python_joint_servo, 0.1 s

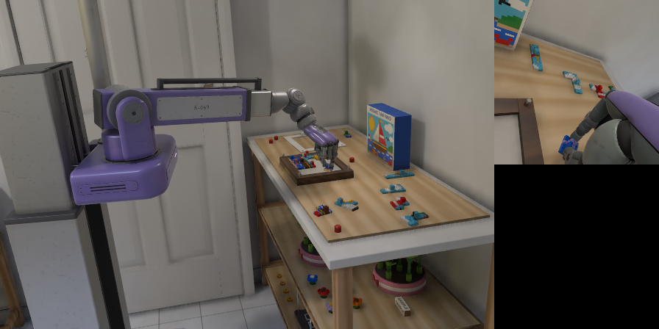R joints -27 83 58 -36 -69 74, 622 188 82, 0 0 -100, 78 -62 0, 0, tips 15 39 122, 16 62 122, 7 34 80, -8 30 72, -17 31 64. Torso joints 653. Base. Camera 355 -1212 582, 1 95 -33, 100 -3 -8
arm.servo_j([-0.473, 1.441, 0.058, -0.621, -1.207, 1.300])
arm.gripper.move(0.000)
arm.move_thumb(0.015, 0.039, 0.122)
arm.move_index(0.016, 0.062, 0.122)
arm.move_middle(0.007, 0.034, 0.080)
arm.move_ring(-0.008, 0.030, 0.072)
arm.move_little(-0.017, 0.031, 0.064)
torso.move(0.653)
base.move(0.000, 0.000, 0.000)

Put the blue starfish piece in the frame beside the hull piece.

arm.servo_j([-0.579, 1.456, 0.084, -0.648, -1.454, 1.614])
arm.move_thumb(0.015, 0.043, 0.120)
arm.move_index(0.016, 0.059, 0.121)
arm.move_middle(0.007, 0.033, 0.080)
arm.move_ring(-0.008, 0.030, 0.071)
arm.move_little(-0.017, 0.032, 0.064)
